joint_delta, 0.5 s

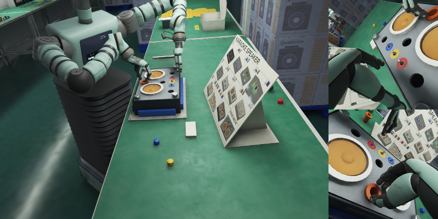R joints 88 30 -65 131 90 -125 131, 384 45 109, 2 1 -100, 92 39 2, 21, tips 13 22 105, 18 55 106, 3 55 106. L joints 99 93 -87 128 105 -44 19, 464 206 124, 1 -1 -100, -64 77 -2, 80, tips 13 8 104, 17 -84 106, 4 -87 106. Torso joints 169. Base. Camera 1193 -653 612, -59 59 -54, 75 66 -9

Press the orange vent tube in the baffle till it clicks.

R479496489497468508488497t500502500i499499500m500498499 L500499500498501500498501t500500500i500498499m500500500 B500500500
